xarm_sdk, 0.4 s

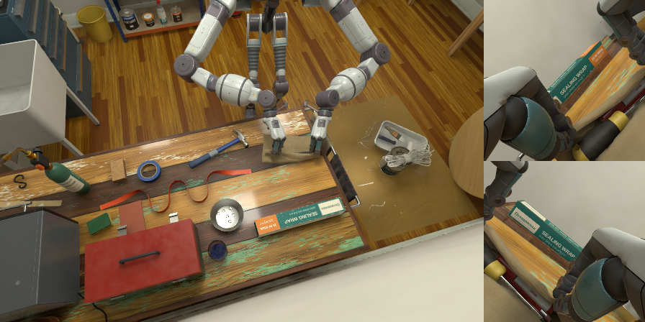R 839 -66 67, 44 -4 -90, 89 19 42, 0, tips 21 47 154, 30 61 155, 4 57 153. L 846 119 67, 44 -3 -90, -85 32 -42, 0, tips 20 -50 153, 31 -59 154, 6 -62 153. Base. Camera 1440 -278 1192, -44 3 -90, 7 100 0
right.set_servo_cartesian([838.8, -66.5, 66.6, 154.9, 6.7, 99.2])
right.set_gripper_position(0)
right.move_thumb(21.3, 46.7, 153.8)
right.move_index(30.5, 61.4, 154.6)
right.move_middle(4.3, 56.8, 152.8)
left.set_servo_cartesian([846.3, 119.0, 66.9, -154.8, 6.6, -107.4])
left.set_gripper_position(0)
left.move_thumb(19.7, -50.4, 152.6)
left.move_index(30.9, -59.0, 153.8)
left.move_middle(6.4, -62.2, 153.1)
base.move(0.0, 0.0, 0.0)

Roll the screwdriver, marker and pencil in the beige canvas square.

right.set_servo_cartesian([832.3, -65.5, 64.8, 153.2, 7.2, 99.0])
right.move_thumb(26.1, 83.6, 137.2)
right.move_index(27.9, 37.5, 142.9)
right.move_middle(6.8, 48.8, 148.0)
left.set_servo_cartesian([840.4, 119.4, 65.0, -153.5, 7.0, -107.3])
left.move_thumb(26.2, -83.3, 137.2)
left.move_index(27.6, -37.9, 143.2)
left.move_middle(6.9, -53.6, 148.3)
base.move(0.1, 0.1, 0.0)
